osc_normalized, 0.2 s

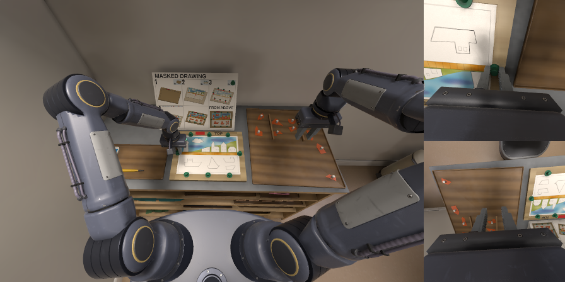R 401 -328 272, 0 0 -100, 0 100 0, 30. L 475 171 36, -1 0 -100, 2 100 0, 18. Base. Head 0 56. Camera 44 0 768, 56 0 -83, 0 -100 0

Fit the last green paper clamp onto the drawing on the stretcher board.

[0.000, 0.000, 0.000, 0.000, 0.000, 0.000, 0.45, 0.000, 0.000, 0.000, 0.000, 0.000, 0.000, 0.47, 0.000, 0.000, 0.000, 0.000, 0.000]
